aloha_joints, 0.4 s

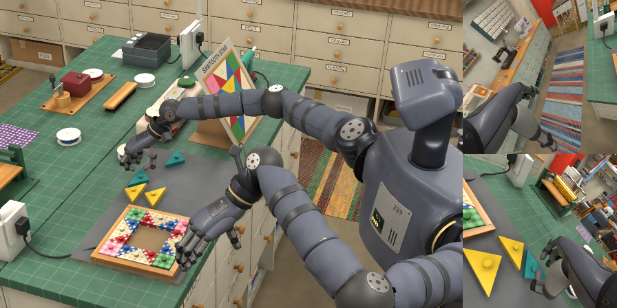R joints 58 78 -67 57 97 -44 -13, 525 -694 908, 0 0 -100, 97 -25 0, 12, tips 18 28 106, 18 66 108, 6 43 74, -10 40 66, -21 39 59. L joints 106 17 -78 97 70 -98 76, 536 -7 1171, 0 0 -100, -100 0 0, 96, tips 15 12 123, 21 -106 124, 4 -106 125, -13 -107 122, -28 -104 102. Torso joints 693. Camera 851 926 2064, -30 -78 -56, -94 35 1
[1.842, 0.297, -1.358, 1.686, 1.224, -1.703, 1.328, 1.00, 0.015, 0.012, 0.123, 0.021, -0.106, 0.124, 0.004, -0.106, 0.125, -0.013, -0.107, 0.122, -0.028, -0.104, 0.102, 1.017, 1.369, -1.161, 0.988, 1.691, -0.760, -0.221, 0.12, 0.018, 0.028, 0.106, 0.018, 0.066, 0.108, 0.006, 0.043, 0.074, -0.010, 0.040, 0.066, -0.021, 0.039, 0.059, 0.693]

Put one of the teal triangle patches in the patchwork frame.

[1.842, 0.296, -1.358, 1.685, 1.224, -1.703, 1.328, 1.00, 0.015, 0.012, 0.123, 0.021, -0.106, 0.124, 0.004, -0.106, 0.125, -0.013, -0.107, 0.122, -0.028, -0.104, 0.102, 1.012, 1.363, -1.158, 0.967, 1.705, -0.759, -0.248, 0.12, 0.018, 0.028, 0.106, 0.018, 0.067, 0.108, 0.006, 0.043, 0.074, -0.010, 0.040, 0.066, -0.021, 0.039, 0.059, 0.693]
